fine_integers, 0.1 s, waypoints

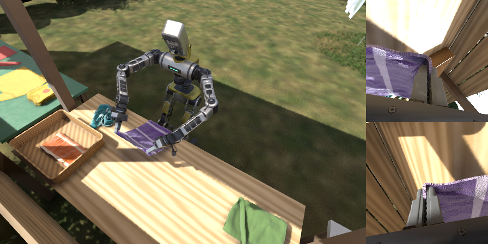R 690 -43 978, 69 26 -68, -70 -1 -72, 3. L 686 221 980, 59 -57 -57, 70 1 71, 3. Base. Camera 1099 672 1936, -57 -32 -75, -55 84 6
69000,-4310,97838,-17751,15682,-4900,296,68607,22098,97976,17239,13420,1672,302,0,0,0

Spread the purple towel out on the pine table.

71412,-4343,97111,-17344,15138,-5457,386,70967,22227,97196,17028,12955,2276,390,0,-2,-9
